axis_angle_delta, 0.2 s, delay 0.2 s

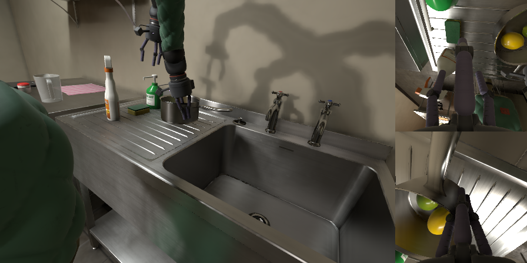R 662 45 351, 19 -16 -97, -60 -80 1, 7. L 705 294 534, -9 15 -98, 49 -85 -18, 73. Camera 79 -394 610, 77 50 -41, 57 -82 8

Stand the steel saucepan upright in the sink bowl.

right position: -3.5 -12.1 0.8; rotation: 0.07 -0.02 -1.00 8.0; gripper: 0.0
left position: 0.0 0.0 0.0; rotation: 0.92 -0.38 -0.05 0.1
